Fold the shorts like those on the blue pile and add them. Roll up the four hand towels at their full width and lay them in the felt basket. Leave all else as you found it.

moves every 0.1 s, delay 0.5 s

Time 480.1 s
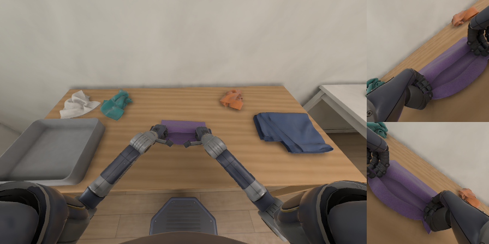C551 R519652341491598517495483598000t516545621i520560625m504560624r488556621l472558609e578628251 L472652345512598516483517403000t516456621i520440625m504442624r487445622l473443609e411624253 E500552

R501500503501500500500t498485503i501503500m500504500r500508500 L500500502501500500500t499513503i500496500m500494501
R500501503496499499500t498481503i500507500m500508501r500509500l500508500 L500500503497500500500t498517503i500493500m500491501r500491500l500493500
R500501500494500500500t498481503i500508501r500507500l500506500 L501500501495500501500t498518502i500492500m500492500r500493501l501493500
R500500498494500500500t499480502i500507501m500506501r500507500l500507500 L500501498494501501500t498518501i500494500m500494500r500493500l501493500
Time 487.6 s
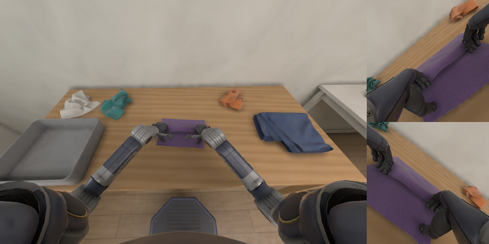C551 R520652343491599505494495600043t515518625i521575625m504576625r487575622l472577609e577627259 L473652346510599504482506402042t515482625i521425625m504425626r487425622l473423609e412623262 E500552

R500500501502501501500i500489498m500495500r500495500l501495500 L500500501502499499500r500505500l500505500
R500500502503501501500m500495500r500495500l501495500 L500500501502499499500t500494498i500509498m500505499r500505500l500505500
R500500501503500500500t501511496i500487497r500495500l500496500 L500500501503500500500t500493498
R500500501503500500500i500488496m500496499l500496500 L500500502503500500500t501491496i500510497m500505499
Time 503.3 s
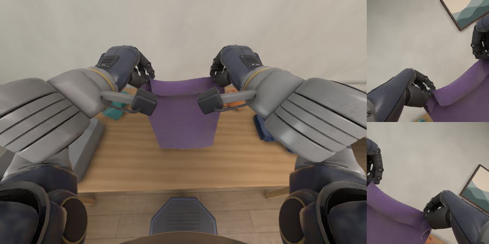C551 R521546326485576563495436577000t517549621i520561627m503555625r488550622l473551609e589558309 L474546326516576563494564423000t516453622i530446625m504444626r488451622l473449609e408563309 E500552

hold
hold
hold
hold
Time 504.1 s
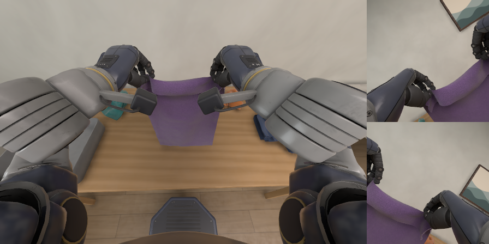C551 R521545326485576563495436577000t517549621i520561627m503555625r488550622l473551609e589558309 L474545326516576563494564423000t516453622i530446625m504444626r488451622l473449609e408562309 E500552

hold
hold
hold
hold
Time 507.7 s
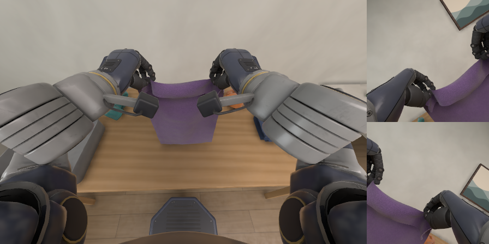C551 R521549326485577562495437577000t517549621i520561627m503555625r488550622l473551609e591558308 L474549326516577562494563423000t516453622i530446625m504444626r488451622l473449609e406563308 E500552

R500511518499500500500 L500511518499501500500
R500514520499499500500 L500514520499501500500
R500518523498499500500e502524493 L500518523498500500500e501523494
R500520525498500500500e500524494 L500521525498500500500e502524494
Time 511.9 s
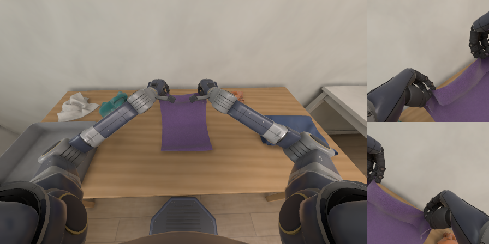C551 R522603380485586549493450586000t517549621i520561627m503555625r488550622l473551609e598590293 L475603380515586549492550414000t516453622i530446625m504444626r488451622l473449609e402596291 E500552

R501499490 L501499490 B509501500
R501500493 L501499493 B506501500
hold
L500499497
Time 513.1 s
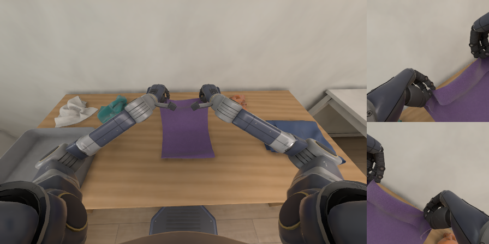C551 R523603371486586549493450586000t517549621i520561627m503555625r488550622l473551609e601593289 L476603371515586548492550414000t516453622i530446625m504444626r488451622l473449609e400598288 E500552

R504517521 L504513523
R504516521 L504513523
R504515519e496501504 L504512522e508498509
R504515518e495500505 L503512521e508497510
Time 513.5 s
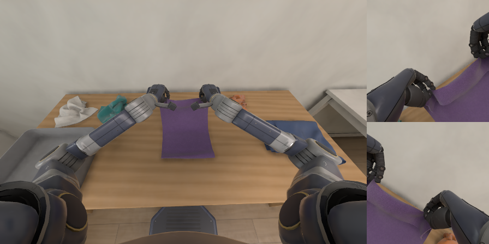C551 R523603372485586549493450586000t517549621i520561627m503555625r488550622l473551609e601593289 L476603372515586548492550414000t516453622i530446625m504444626r488451622l473449609e400598288 E500552

R502516520500500500500 L502514522e509499508
R500517521 L501517522e510500507
R500517521 L500518522500500500500
R500517521499500500500 L499518522
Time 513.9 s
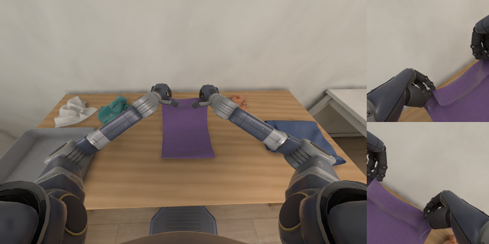C551 R525611381486586548492450586000t517549621i520561627m503555625r488550622l473551609e599595289 L478609382515587548492549413000t516453622i530446625m504444626r488451622l473449609e404599291 E500552

R500517521 L499518522500500500500
R501517521 L500518521499500500500
R500518519 L500518520
R500517518500500500500 L500518519500500500500
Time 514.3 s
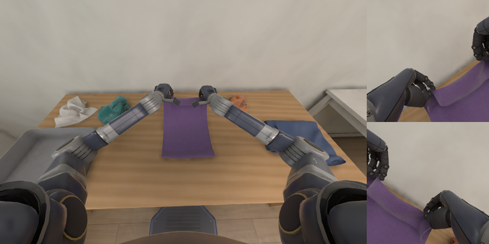C551 R525619390486586548492451587000t517549621i520561627m503555625r488550622l473551609e596595292 L479617392515587548492549413000t516453622i530446625m504444626r488451622l473449609e408598295 E500552

R500517518499500500500 L499519518500500500500
R500517518e485497512 L499518518
R500518518e484497512 L500518518500500500500
R500517517 L500517517
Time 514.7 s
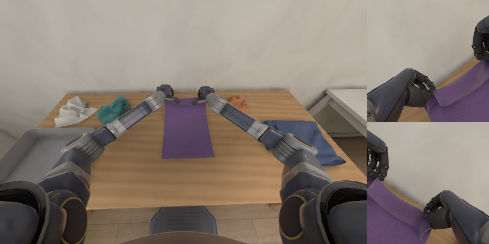C551 R526626399486587547492452587000t517549621i520561627m503555625r488550622l473551609e591596295 L479624401515587547491548413000t516453622i530446625m504444626r488451622l473449609e413598298 E500552

R500509509500501500500 L500510510500500500500
R500502501
R501499498
hold
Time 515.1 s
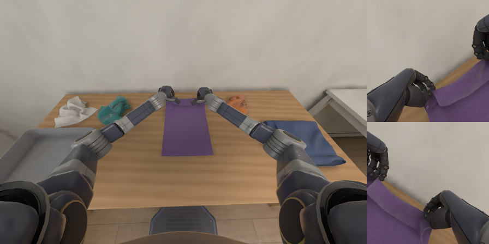C551 R526635408486588546492453588000t517549621i520561627m503555625r488550622l473551609e585595300 L479634411515588546491547412000t516453622i530446625m504444626r488451622l473449609e419598302 E500552

hold
hold
R500498496501500500500 L500499496501500500500
R499495493503500500500 L500498492503500500500
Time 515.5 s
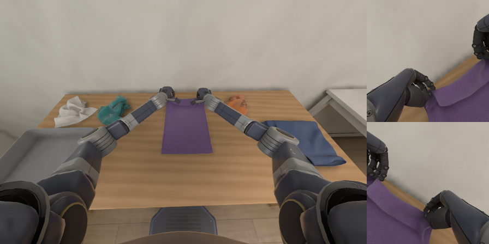C551 R526639412486588546493453588000t517549621i520561626m503555625r488550622l473551609e581595302 L479638415515588546491547412000t516453622i530446625m504444626r488451622l473449609e423597304 E500552

R500494492504500500500 L500497491504500500500
R500494492503500501500 L500496491503499499500e497506494
R500495492503500501500 L500497491503499499500
R500496491 L499498491
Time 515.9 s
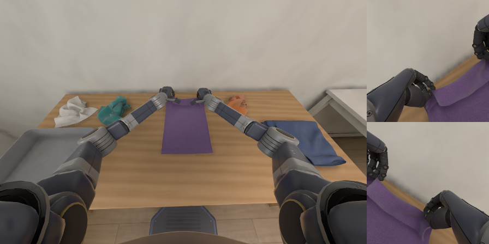C551 R526639412486588546493453588000t517549621i520561626m503555625r488550622l473551609e581595302 L479638415514588546491547412000t516453622i530446625m504444626r488451622l473449609e423597304 E500552

R500497491502500500500 L499499491502500500500
R500497492502500500500 L500498491502500500500
R499498494
R500498497501500500500 L500498498501500500500
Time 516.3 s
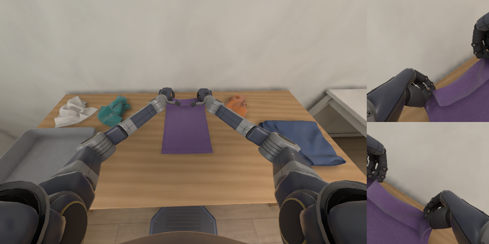C551 R526637409485585550493449585000t517549621i520561626m503555625r488550622l473551609e583599299 L479637411515585550492551415000t516453622i530446625m504444626r488451622l473449609e422601301 E500552

hold
hold
hold
hold
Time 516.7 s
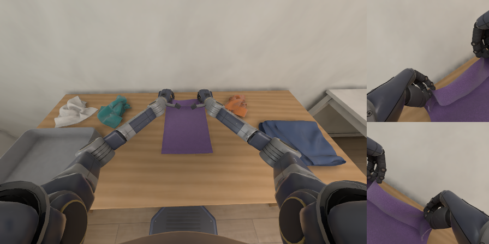C551 R526636406485584553493446584000t517549621i520561626m503555625r488550622l473551609e584602295 L479636408515584552493554416000t516453622i530446625m504444626r488451622l473449609e420604297 E500552

L500499498
R500499498 L500499497
hold
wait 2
R499501496 L500502496
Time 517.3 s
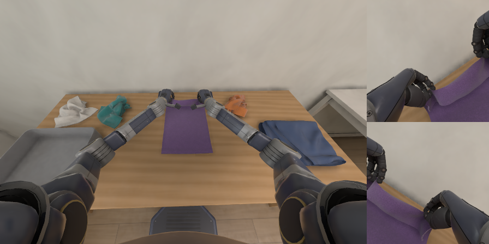C551 R526635406485583553493446584000t517549621i520561627m503555625r488550622l473551609e584603294 L479636408515583553493554416000t516453622i530446625m504444626r488451622l473449609e420605297 E500552

R499504493 L500504493
R500505492 L499505492
R500504492 L499504493
R500505492 L500505493
R500506493 L500506492
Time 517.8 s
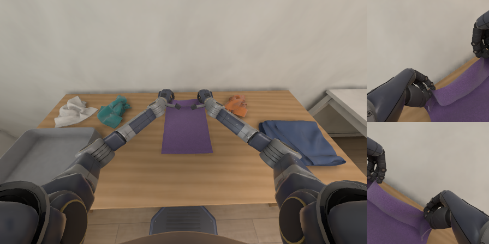C551 R526635406485583553493446584000t517549621i520561626m503555625r488550622l473551609e584603294 L479636408515583553492554416000t516453622i530446625m504444626r488451622l473449609e420605297 E500552

R500506493 L500506492
R500506492 L500506492
R500506492 L500506493
R500507493 L500506493
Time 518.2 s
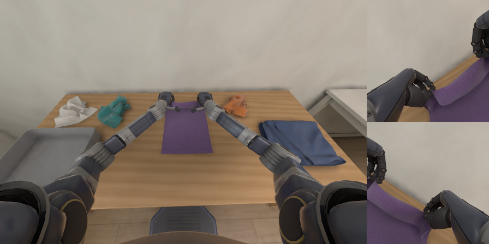C551 R526638403485583553493446584000t517549621i520561627m503555625r488550622l473551609e584606292 L479639405515583553493554416000t516453622i530446625m504444626r488451622l473449609e420608294 E500552

R500507494 L499506494
R500507494e499503497 L499507494
R500507494e499503497 L500506494
R500507494e498504497 L500505494
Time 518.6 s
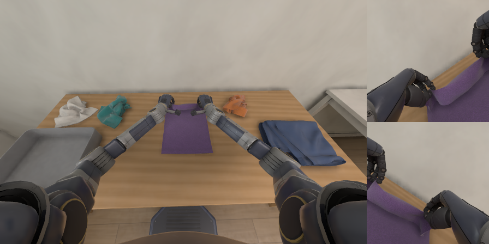C551 R526641400485583553493446584000t517549621i520561627m503555625r488550622l473551609e584609289 L479642402515583553493554416000t516453622i530446625m504444626r488451622l473449609e420610291 E500552

R500507495 L500505495
R500506495 L500505495
R500503497 L500503497
hold
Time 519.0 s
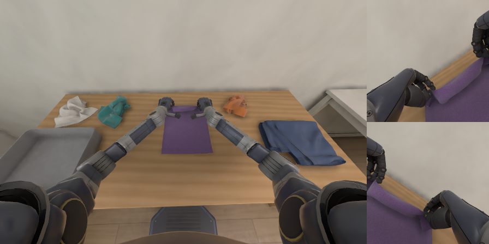C551 R526644397485583553493445584000t517549621i520561627m503555625r488550622l473551609e584611286 L479645399515584553493554416000t516453622i530446625m504444626r488451622l473449609e420613288 E500552

hold
hold
R500496502t502522487i500476490m501491495r500501500l500501500 L501495501500499500500t503476486i490515493m501511495r500499500l500499500
R500492504500499500500t500508496i500485495m501496498r500504500l499505500 L501492503t501490495i491509496m500506497r499495500l500495500
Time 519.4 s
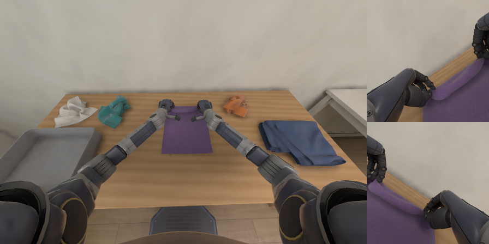C551 R526647396485583553493446584000t517549621i520561627m503555625r488550622l473551609e583613284 L479647398515584553493554416000t516453622i530446625m504444626r488451622l473449609e421615286 E500552

R500491502499498500500t499489502i502497498m501505500r500508500l500507500 L501492501499499500500t500509501i494497499m500496499r500490500l499491500
R500493499498499500500t499486504i503498499r500508500l500507500 L500494498498499500500t501513503i498497500m500498500r500492500l500493500
R500493496497500499500t498478504i501505499m501511500r500509500l500509500 L500492496497500500500t502522503i498490499m501492499r500489500l500488500e492490508
R499491495496500499500t498486502i500504500m500505500 L499490495496501501500t502515503i498494500m501496500r500495500l501494500
R500486496495500499500t500489500i500508500m500508500r500510500l500510500 L500486497495501501500t501512501i499490500m500491500r500491500l500492500
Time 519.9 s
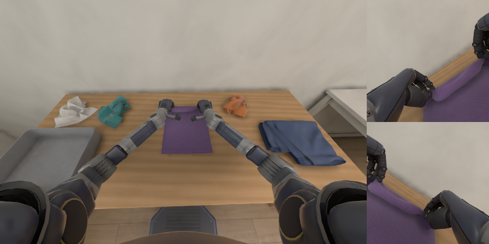C551 R526646397485583553493446584000t516549621i518561626m503555625r488550622l473552609e583613284 L479646398515583553493554416000t515452621i525445626m504444625r488451622l473449609e421615286 E500552

R500483498493499499500t500498500i500502500m500502500r500505500l500505500 L500484498493500501500t500503500i500497500m500497500r500495500l500495500
R501484503492499499500t500496500i500506500m500506500r500508500l500508500 L499485500492501501500t500504500i501494500m500494500r500492500l500492500
R501488507491499499500t500497500e505464525 L498488502490501501500
R503490508490499498500e502463525 L497490504490501501500i500497500
